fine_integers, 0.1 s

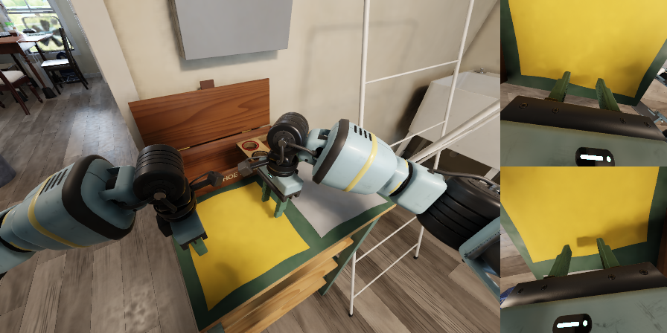R 546 -88 34, -4 9 -99, 91 42 0, 48. L 464 94 33, 4 -9 -99, -91 -43 0, 48. Base. Head -4 40. Camera 223 -6 443, 76 -6 -65, -8 -100 0
54606,-8798,3446,-16454,-25734,-882,4821,46365,9372,3318,26040,-16537,1338,4845,0,0,0,-758,7009

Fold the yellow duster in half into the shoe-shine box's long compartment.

54604,-8683,1611,-16456,-25736,-903,4821,46336,9362,1463,26039,-16518,1366,4885,3,-11,4,-758,7009
